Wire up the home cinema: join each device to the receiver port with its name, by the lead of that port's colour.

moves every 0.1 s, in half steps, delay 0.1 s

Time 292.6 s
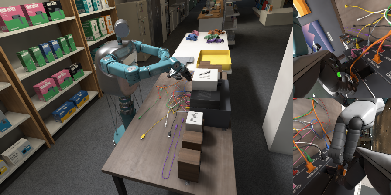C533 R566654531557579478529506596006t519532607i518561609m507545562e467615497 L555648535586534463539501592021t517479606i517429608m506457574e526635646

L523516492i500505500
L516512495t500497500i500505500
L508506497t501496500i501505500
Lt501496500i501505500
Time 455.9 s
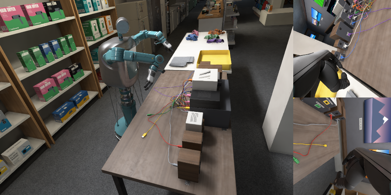C533 R480652515437578503496500400014t517526607i517568607m507543574e444590528 L548656707521596519432500573008t518470606i518436607m506457574e482613776

hold
R500526500
R500554500
R500584500
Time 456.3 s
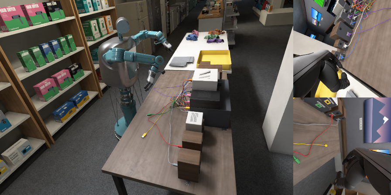C533 R480655515437578503496500400014t517526607i517568607m507543574e444591528 L548656707521596519432500573008t518470606i518436607m506457574e482613776

R500604500
R498616500e528550504
R498618500
R500614500
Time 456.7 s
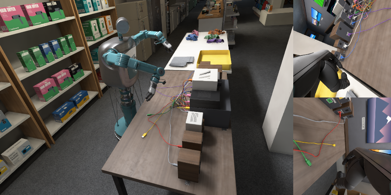C533 R480678515437577503496500400014t517526607i517568607m507543574e449601528 L548656707521596519432500573008t518470606i518436607m506457574e482613776

R500606500e519568507
R500584500e510560505
R500560500e511542507
R500530500
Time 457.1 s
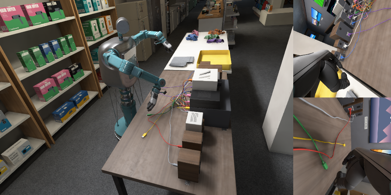C533 R480698515437577503496500400014t517526607i517568607m507543574e454614530 L548656707521596519432500573008t518470606i518436607m506457574e482613776

hold
R500500502
hold
R500500500
hold
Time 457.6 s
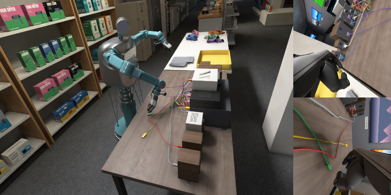C533 R480701515437578502496500400014t517526607i517568607m507543574e455617531 L548656707521596519432500573008t518470606i518436607m506457574e482613776

hold
R502518500500496500500t500502500i500499500
R502536500500492500500t500507498i501494498m500500498
R502544500500492500500t500502499i500498499m499500500e500540504
R502544500500494500500t501507497i501493497m500500498
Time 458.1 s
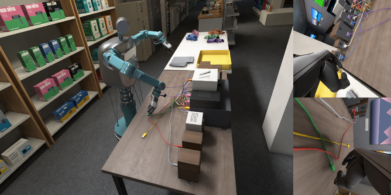C533 R480705515437578500500500400009t517530606i518565607m507543573e456619531 L548656707521596519432500573008t518470606i518436607m506457574e482613776

R500538500500496500500t500497501i499502501m500500502
R500528502
R500514500
R500506500i500501501
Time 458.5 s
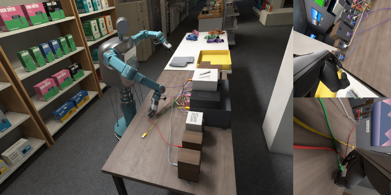C533 R480713515437578499502500400011t518529606i517566607m506543574e456626533 L548656707521596519432500573008t518470606i518436607m506457574e482613776

hold
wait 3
Rt500505500i500495500
R498500500
Ri500495500
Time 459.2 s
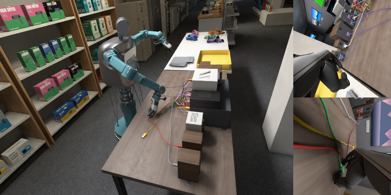C533 R480713515437578499502500400009t517530606i518564608m506543575e456626533 L548656707521596519432500573008t518470606i518436607m506457574e482613776

R498498500i500495500
Rt500501500i501495500
R500496500t500502500i501495500
R500476500500498500500t500503500i501495500
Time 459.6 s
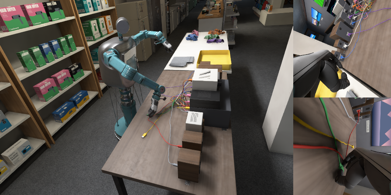C533 R480713515437578499502500400003t517533607i518558608m506543575e456626532 L548656707521596519432500573008t518470606i518436607m506457574e482613776

R502454502500494500500t501504498i501495497m500500499
R502436506500480500500t502515491i503485490m500500497
R505428512500466500500t503524483i505478481e476442480
R509426515500456500500t504527481i506476479m500500497
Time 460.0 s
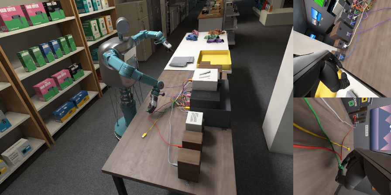C533 R481702516438578492513500401001t518534606i519557608m506543573e453620530 L548656707521596519432500573008t518470606i518436607m506457574e482613776

R512428519500452500500t504528479i506474478m500500497
R512436521500450502500m500500497
R512442523500448502500m500500497
R514448525500448500500i506473477m500500497e463478485
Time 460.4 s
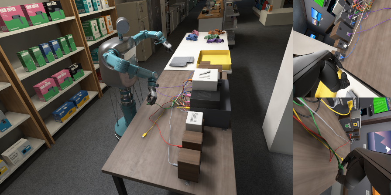C533 R483687519445578470547500412000t518535607i519557609m506543569e447609526 L548656707521596519432500573008t518470606i518436607m506457574e482613776

R514452527500450500500
R516456529500450500500m500500497
R519460533500448500500e463492487
R519462535500448500500m500500497e461506487
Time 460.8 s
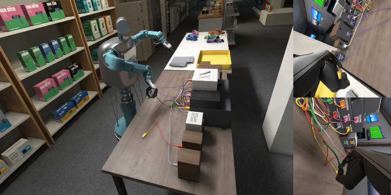C533 R487677525460578452577500436000t518535607i519557609m507544566e439603523 L548656707521596519432500573008t518470606i518436607m506457574e482612776

R519464533500450500500e457510485
R519468533500450500500e457510487
R519470535500448500500m500501499e459510491
R519470537500448500500e461504493
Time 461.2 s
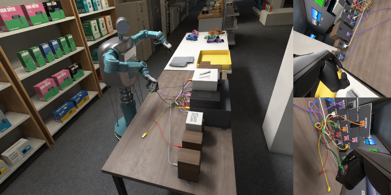C533 R492670532481578440595500470000t518535607i519557609m507544563e430605520 L548656707521596519432500573008t518470606i518436607m506457574e482612776

R521472536500448500500
R521472536500448500500
R521474536500448500500
R521474538500448500500
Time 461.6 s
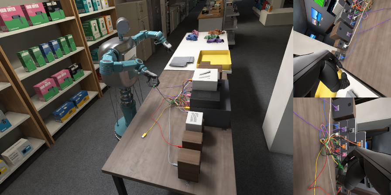C533 R497664540505577437600500508001t518535607i519557609m506544563e422605518 L548656707521596519432500573008t518470606i518436607m506457574e482613776

R523474538500448500500
R523476540502448500500
R524474542502448500500e478490502
R524476544500448500500
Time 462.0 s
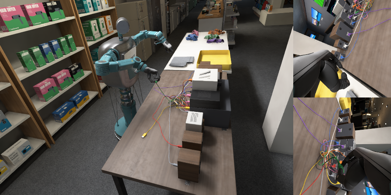C533 R503658548529578444589500545001t518535607i519557609m506544563e415605518 L548656707521596519432500573008t518470606i518436607m506457574e482613776

R526478546500448500500
R530482550502448502500
R533482556502448500500
R535492561500448500500
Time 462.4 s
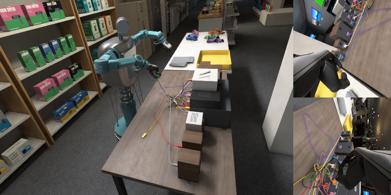C533 R510654559547578459566500575001t518535607i519557609m506544563e415602518 L548656707521596519432500573008t518470606i518436607m506457574e482612776

R537502563500450500500
R533514558500460500500
R524520544500472500500
R512514525500484500500
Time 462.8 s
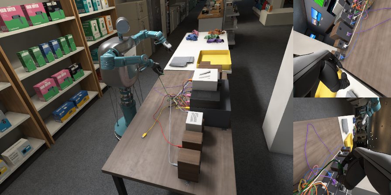C533 R517655573558578476538501592001t518535607i519557609m506544563e425598520 L548656707521596519432500573008t518470606i518436607m506457574e482612776

hold
hold
R500500500
hold
B502496500
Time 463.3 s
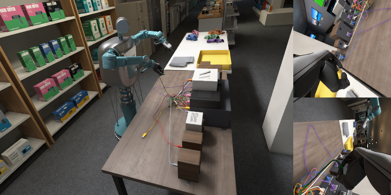C533 R519656575559578479534500594001t518535607i519557609m506544563e429597521 L548656707521596519432500573008t518470606i518436607m506457574e482612776

B504487500
B507478500
R498500494502500500500 B510469500
B513461500
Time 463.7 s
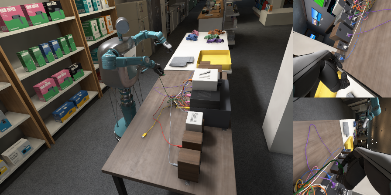C533 R519656570559578478534500594001t518535607i519557609m506544563e429597515 L548656702521596519432501573008t518470606i518436607m506457574e482612770

B515454500
B517448500
B518443500
B519440500
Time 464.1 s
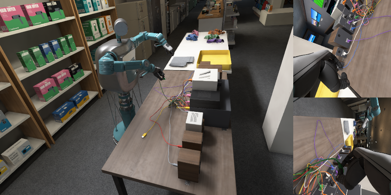C533 R518656549559578479534500594001t518535607i519557609m506544563e428597495 L548656681521596519432501573008t518470606i518436607m506457574e481612750

B520438500
B521436500
B521436500
B520437500
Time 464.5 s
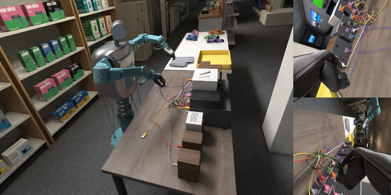C533 R517656520559578479534500594001t518535607i519557609m506544563e427597466 L547656652521596519432500573008t518470606i518436607m506457574e480612721

B519440500
R500500502 B518444500
B516449499
B514455499
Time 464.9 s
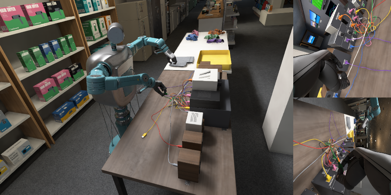C533 R516656491559578479534500594001t519535607i519557609m506544563e426597437 L546656624521596519432500573008t518470606i518436607m506457574e479612693

B512463500
B510471500
B507479500
B504487500
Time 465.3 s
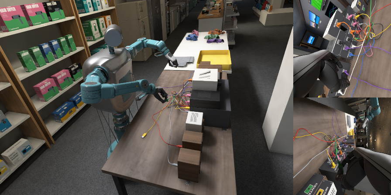C533 R515656473559578479534500594001t519535607i519557609m506544563e425597419 L545656605521596519432500573008t518470606i518436607m506457574e479612674

hold
hold
hold
hold
